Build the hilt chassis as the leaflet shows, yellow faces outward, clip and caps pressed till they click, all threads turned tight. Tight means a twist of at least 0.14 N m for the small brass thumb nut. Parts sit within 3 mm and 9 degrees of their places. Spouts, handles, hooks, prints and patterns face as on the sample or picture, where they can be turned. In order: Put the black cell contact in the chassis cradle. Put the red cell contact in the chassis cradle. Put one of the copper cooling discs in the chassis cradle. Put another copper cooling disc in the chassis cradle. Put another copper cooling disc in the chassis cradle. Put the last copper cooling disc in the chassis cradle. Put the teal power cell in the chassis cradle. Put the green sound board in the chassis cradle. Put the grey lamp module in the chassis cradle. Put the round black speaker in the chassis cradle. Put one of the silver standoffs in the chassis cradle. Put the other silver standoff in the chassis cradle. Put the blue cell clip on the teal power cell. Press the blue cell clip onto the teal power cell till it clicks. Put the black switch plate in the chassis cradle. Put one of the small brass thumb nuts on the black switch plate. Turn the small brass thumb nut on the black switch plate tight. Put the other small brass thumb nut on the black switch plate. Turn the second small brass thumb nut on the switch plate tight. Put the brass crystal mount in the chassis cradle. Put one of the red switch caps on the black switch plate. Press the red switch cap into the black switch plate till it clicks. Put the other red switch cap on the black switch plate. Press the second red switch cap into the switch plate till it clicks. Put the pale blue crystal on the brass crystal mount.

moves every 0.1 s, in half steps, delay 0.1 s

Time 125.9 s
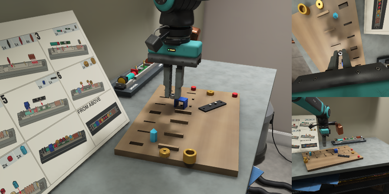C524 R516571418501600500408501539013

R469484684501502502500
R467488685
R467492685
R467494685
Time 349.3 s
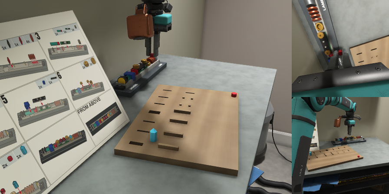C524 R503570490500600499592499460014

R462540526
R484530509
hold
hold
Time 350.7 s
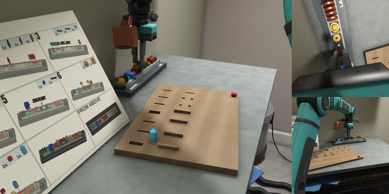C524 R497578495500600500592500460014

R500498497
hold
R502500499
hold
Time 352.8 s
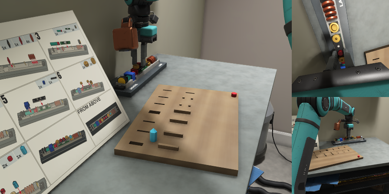C524 R497579495500600500592500460021

R500478497
hold
hold
hold
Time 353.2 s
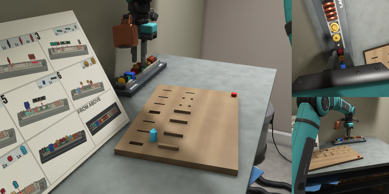C524 R497576495500600500592500460021

R500496497502500499479
hold
hold
hold
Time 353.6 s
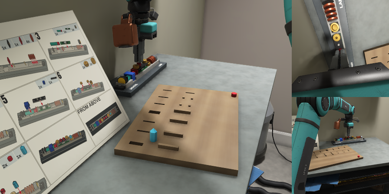C524 R497576495500600500592500460000

hold
R500502497
R500508497
R500514497
R499518498
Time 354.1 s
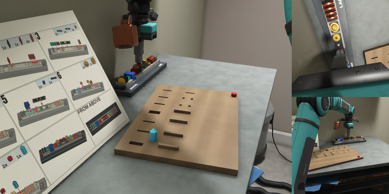C524 R497577495500600500592500460000

R499522498
R499528498
R499534498
R499540498
hold
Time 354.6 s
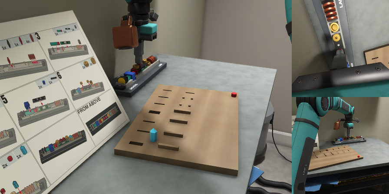C524 R497577495500600501592500460000

hold
hold
R500526497
R500514497
R500502497
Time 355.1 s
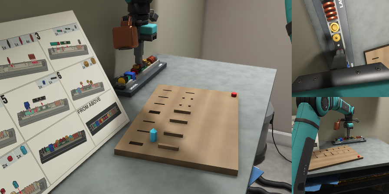C524 R497577495500600501592500460000

R505486496
R521472485
R546458468
R585454443
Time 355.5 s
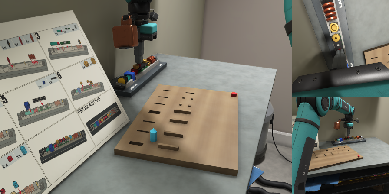C524 R499576493501600500592499460000

R618462424
R641480409
R653490400500498500523
R657498397
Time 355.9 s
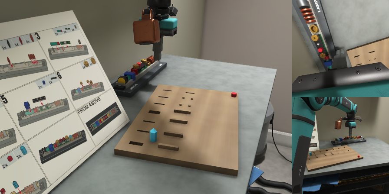C524 R518571481500600501592500460000

R661504394
R661510394
R662514396
R657520400
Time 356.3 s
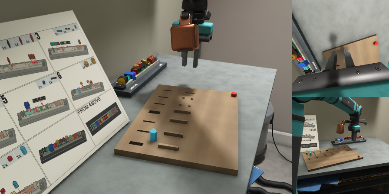C524 R542573466500600501592501461023

R648528404
R624536419
R595544437
R560550461
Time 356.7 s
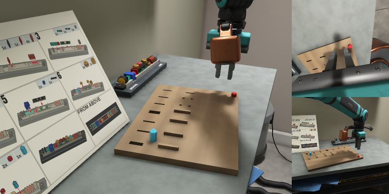C524 R562578453500600501592501461023

R532550479
R512536489
R504520495
hold
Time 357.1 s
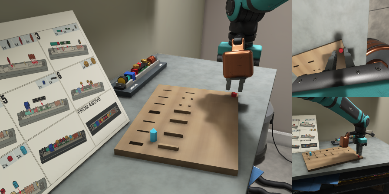C524 R566585450500600500592500461023

hold
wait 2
R500502497
R502508496
R502514496
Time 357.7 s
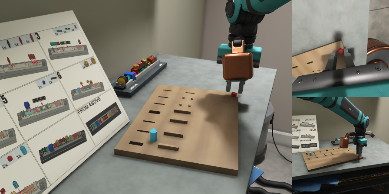C524 R566585450500600500592500461023

R500516497
hold
R500506497
hold
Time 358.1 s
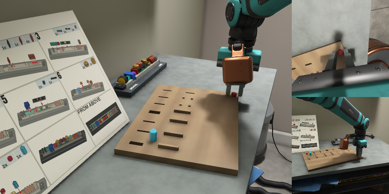C524 R566588450500600500592500461023

R500498497500500500485
hold
hold
hold
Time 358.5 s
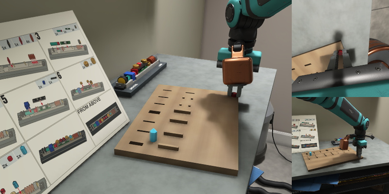C524 R566588450500600500592500461014

hold
R502498499500500500494
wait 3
R500486497
R500474497
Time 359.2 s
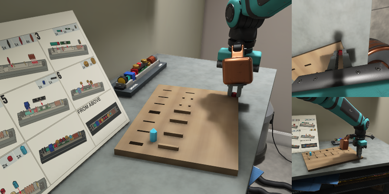C524 R567588450500600500592500461014

R500452497
R496436501
R475420516
R446416535
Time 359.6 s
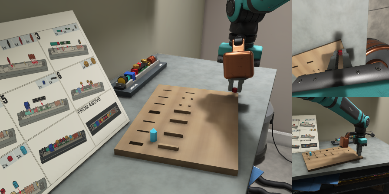C524 R566581450500600500592500461014

R412426562
R383444581
R367464595
R356476601
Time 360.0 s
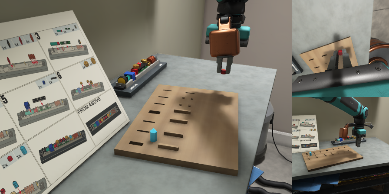C524 R554571459501600500592499461014

R354484602
R353488603
R353492603
R353498603
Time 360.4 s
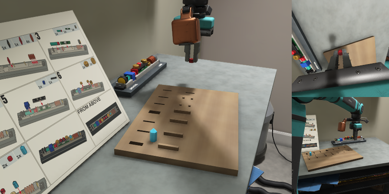C524 R532568476501600500592499461014

R354504602
R359510599
R375518587
R398526570
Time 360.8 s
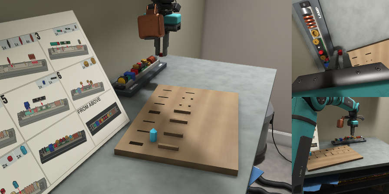C524 R510569492501600500592499461014

R433534547
R463538524
R484528509
R494516502
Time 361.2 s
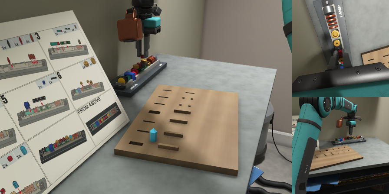C524 R499575499501600500592499461014

hold
R500500497
hold
hold
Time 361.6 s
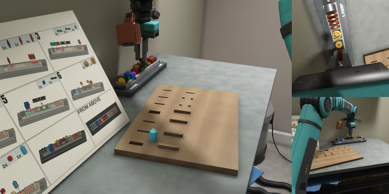C524 R499576500500600500592500461014

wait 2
R500500497
R500502497
R500504497
R500506497
R500502497
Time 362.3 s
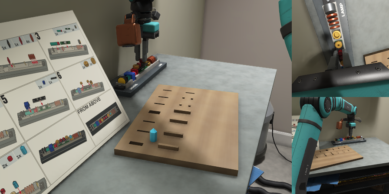C524 R499577500500600500592500461014

R500498497
hold
R500498497
hold
R500500497
R499500498
R499502498
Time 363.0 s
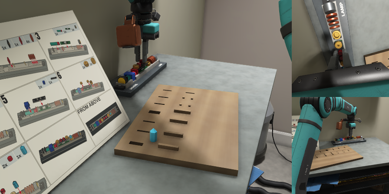C524 R499578500500600500592500461014

R499504498
R500504497
R500504497
hold
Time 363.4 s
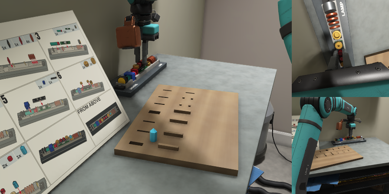C524 R499579500500600500592500461014

hold
R500500497500500500510
R500500497500500500507
hold
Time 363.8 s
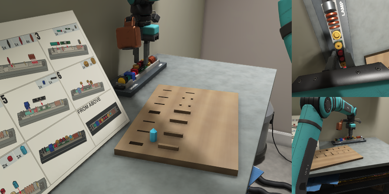C524 R499579500500600500592500461024

hold
hold
hold
hold
hold
